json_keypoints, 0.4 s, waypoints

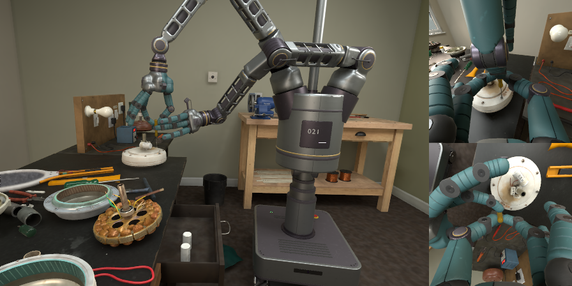R 309 -804 335, -2 -8 -100, 58 -81 5, 8, tips 0 -21 231, 37 125 232, 0 16 234, -37 124 232. L 301 -793 301, 60 -79 -15, -80 -59 -8, 10, tips 0 18 231, 37 -121 233, 0 -20 234, -37 -122 233. Camera 1490 -344 496, -97 -13 -21, -14 99 4
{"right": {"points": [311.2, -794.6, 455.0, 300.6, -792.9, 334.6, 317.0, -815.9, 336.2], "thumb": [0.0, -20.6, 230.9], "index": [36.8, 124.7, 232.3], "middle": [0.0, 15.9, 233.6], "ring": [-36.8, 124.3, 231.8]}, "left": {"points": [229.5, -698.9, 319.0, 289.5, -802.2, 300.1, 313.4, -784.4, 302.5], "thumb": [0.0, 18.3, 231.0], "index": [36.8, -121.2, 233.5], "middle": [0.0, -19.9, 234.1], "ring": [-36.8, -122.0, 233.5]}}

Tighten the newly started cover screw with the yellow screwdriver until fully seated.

{"right": {"points": [311.8, -795.0, 450.0, 303.7, -796.6, 329.9, 315.3, -812.9, 331.0], "thumb": [0.0, 5.3, 219.4], "index": [36.9, 124.2, 232.5], "middle": [0.0, -22.2, 213.8], "ring": [-36.9, 124.1, 231.9]}, "left": {"points": [229.3, -699.0, 314.1, 293.2, -799.3, 295.6, 309.2, -787.4, 297.3], "thumb": [0.0, 8.5, 226.8], "index": [36.9, -123.3, 232.7], "middle": [0.0, -0.8, 225.9], "ring": [-36.9, -123.3, 232.8]}}
